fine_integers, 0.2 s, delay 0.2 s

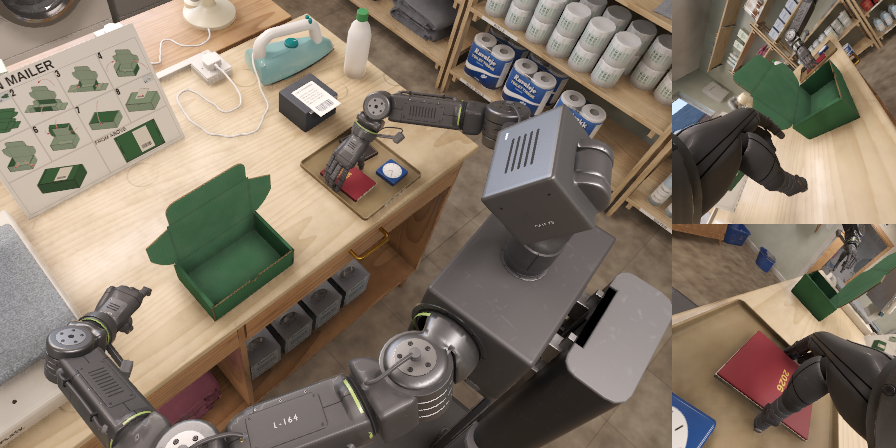R 519 -239 877, 0 0 -100, 3 100 0, 81, tips 13 -11 103, 18 87 105, 3 90 105, -11 90 102, -24 88 86. L 555 361 978, 22 -26 -94, -30 90 -31, 40, tips 12 -3 105, 13 -75 105, 5 -37 62, -8 -34 55, -18 -33 50. Base. Camera 49 502 1945, 31 -47 -83, -76 -65 9
51870,-23884,87722,523,31392,-9,8060,1303,-1060,10323,1754,8749,10477,332,8959,10492,-1064,9020,10181,-2372,8771,8551,55465,36091,97776,-4970,28941,-4361,4028,1229,-307,10465,1260,-7529,10547,527,-3662,6223,-808,-3406,5542,-1765,-3287,5019,0,0,0

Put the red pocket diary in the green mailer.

51868,-23899,87646,539,31408,-7,7508,1303,-560,10423,1754,8356,10525,332,8359,10492,-1063,8374,10183,-2372,8521,8701,55467,36093,97772,-4971,28944,-4365,4006,1236,-316,10467,1272,-7539,10567,528,-3668,6273,-813,-3367,5541,-1733,-3290,5041,1,7,-3
